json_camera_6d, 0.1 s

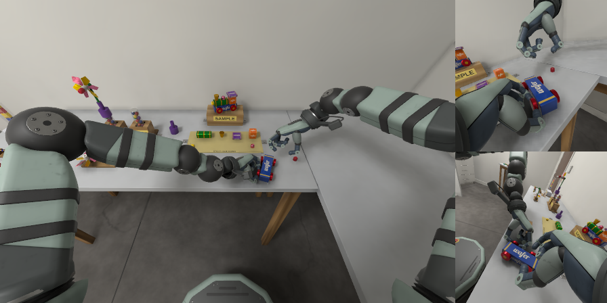R 172 7 529, -14 93 35, -95 -23 21, 23, tips 13 15 91, 14 64 91, 5 37 62, -8 34 55. L 104 76 562, 63 61 47, -31 76 -57, 13, tips 14 -21 91, 15 -55 92, 5 -38 53, -9 -36 47. Base. Head 0 47. Camera 473, 0 -68 -73
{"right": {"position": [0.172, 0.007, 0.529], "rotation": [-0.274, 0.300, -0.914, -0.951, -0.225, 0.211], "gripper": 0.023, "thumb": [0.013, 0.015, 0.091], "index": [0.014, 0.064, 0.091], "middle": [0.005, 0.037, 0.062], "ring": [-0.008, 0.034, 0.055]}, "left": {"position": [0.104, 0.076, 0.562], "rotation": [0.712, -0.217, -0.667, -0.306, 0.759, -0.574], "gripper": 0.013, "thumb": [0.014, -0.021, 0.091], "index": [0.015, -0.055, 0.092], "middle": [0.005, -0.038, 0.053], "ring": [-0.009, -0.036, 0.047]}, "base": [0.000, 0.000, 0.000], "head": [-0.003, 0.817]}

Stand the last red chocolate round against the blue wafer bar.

{"right": {"position": [0.173, 0.007, 0.529], "rotation": [-0.274, 0.300, -0.914, -0.951, -0.225, 0.211], "gripper": 0.023, "thumb": [0.013, 0.014, 0.090], "index": [0.014, 0.063, 0.091], "middle": [0.006, 0.037, 0.062], "ring": [-0.008, 0.034, 0.055]}, "left": {"position": [0.105, 0.077, 0.563], "rotation": [0.712, -0.217, -0.668, -0.307, 0.759, -0.574], "gripper": 0.000, "thumb": [0.015, -0.029, 0.087], "index": [0.016, -0.045, 0.087], "middle": [0.005, -0.038, 0.053], "ring": [-0.009, -0.036, 0.047]}, "base": [0.000, 0.000, 0.000], "head": [-0.004, 0.817]}
